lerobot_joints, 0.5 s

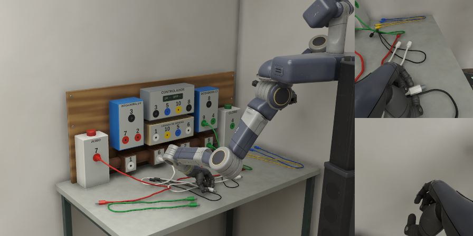R joints -4 111 -128 88 81 -115 161, 496 -146 298, 33 -44 -84, 14 -85 50, 13, tips 17 27 106, 17 67 107, 6 43 74, -10 40 66, -21 39 59. L joints 90 39 -82 66 83 -93 -69, 316 333 3, -40 -29 -87, -59 81 0, 10, tips 17 -29 106, 17 -65 108, 6 -43 74, -10 -40 66, -21 -39 60. Torso joints 645. Base. Camera -1183 1070 769, 90 -35 -26, -36 -93 1
{"right_j1.pos": -4.2, "right_j2.pos": 111.5, "right_j3.pos": -127.7, "right_j4.pos": 87.9, "right_j5.pos": 80.9, "right_j6.pos": -115.4, "right_j7.pos": 161.5, "right_grip.pos": 13, "right_thumb_x.pos": 17.3, "right_thumb_y.pos": 27.5, "right_thumb_z.pos": 106.5, "right_index_x.pos": 17.3, "right_index_y.pos": 66.9, "right_index_z.pos": 107.4, "right_middle_x.pos": 5.9, "right_middle_y.pos": 43.4, "right_middle_z.pos": 74.4, "right_ring_x.pos": -9.9, "right_ring_y.pos": 40.3, "right_ring_z.pos": 66.5, "right_little_x.pos": -21.4, "right_little_y.pos": 39.2, "right_little_z.pos": 59.3, "left_j1.pos": 89.7, "left_j2.pos": 39.3, "left_j3.pos": -82.1, "left_j4.pos": 66.2, "left_j5.pos": 83.5, "left_j6.pos": -93.4, "left_j7.pos": -68.9, "left_grip.pos": 10, "left_thumb_x.pos": 17.4, "left_thumb_y.pos": -29.3, "left_thumb_z.pos": 106.4, "left_index_x.pos": 17.5, "left_index_y.pos": -64.9, "left_index_z.pos": 107.7, "left_middle_x.pos": 6.3, "left_middle_y.pos": -43.1, "left_middle_z.pos": 74.0, "left_ring_x.pos": -9.6, "left_ring_y.pos": -40.0, "left_ring_z.pos": 65.6, "left_little_x.pos": -21.4, "left_little_y.pos": -39.2, "left_little_z.pos": 59.6, "t1.pos": 644.5, "forward.pos": 0.0, "left.pos": 0.0, "turn_left.pos": 0.0}

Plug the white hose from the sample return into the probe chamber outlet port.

{"right_j1.pos": -4.3, "right_j2.pos": 111.4, "right_j3.pos": -127.7, "right_j4.pos": 87.7, "right_j5.pos": 80.8, "right_j6.pos": -115.4, "right_j7.pos": 161.3, "right_grip.pos": 14, "right_thumb_x.pos": 17.3, "right_thumb_y.pos": 27.4, "right_thumb_z.pos": 106.5, "right_index_x.pos": 17.3, "right_index_y.pos": 66.6, "right_index_z.pos": 107.3, "right_middle_x.pos": 5.9, "right_middle_y.pos": 43.6, "right_middle_z.pos": 75.3, "right_ring_x.pos": -10.0, "right_ring_y.pos": 40.2, "right_ring_z.pos": 65.8, "right_little_x.pos": -21.1, "right_little_y.pos": 39.2, "right_little_z.pos": 59.4, "left_j1.pos": 88.9, "left_j2.pos": 39.0, "left_j3.pos": -82.0, "left_j4.pos": 64.8, "left_j5.pos": 83.2, "left_j6.pos": -92.7, "left_j7.pos": -69.9, "left_grip.pos": 5, "left_thumb_x.pos": 17.4, "left_thumb_y.pos": -34.0, "left_thumb_z.pos": 106.3, "left_index_x.pos": 17.8, "left_index_y.pos": -63.5, "left_index_z.pos": 107.9, "left_middle_x.pos": 6.3, "left_middle_y.pos": -43.2, "left_middle_z.pos": 74.1, "left_ring_x.pos": -9.7, "left_ring_y.pos": -40.1, "left_ring_z.pos": 65.2, "left_little_x.pos": -20.8, "left_little_y.pos": -39.2, "left_little_z.pos": 59.1, "t1.pos": 644.3, "forward.pos": 0.1, "left.pos": 0.0, "turn_left.pos": 0.0}
